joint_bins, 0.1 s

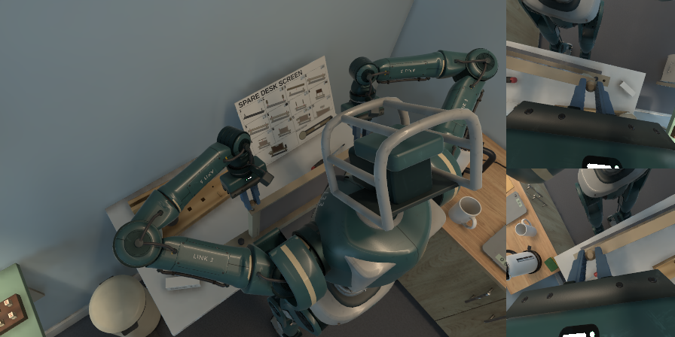R joints 132 62 -113 128 -42 96 78, 246 -214 365, -41 10 -91, 24 97 -1, 18. L joints 126 50 -105 127 -44 93 75, 256 168 365, -34 0 -94, -2 100 0, 18. Torso joints 487. Base. Camera -81 394 1220, 42 -29 -86, -56 -83 0

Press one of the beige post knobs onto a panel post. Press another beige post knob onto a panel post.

126 128 127 129 125 126 128 0 126 128 127 129 126 126 129 0 128 128 128 128
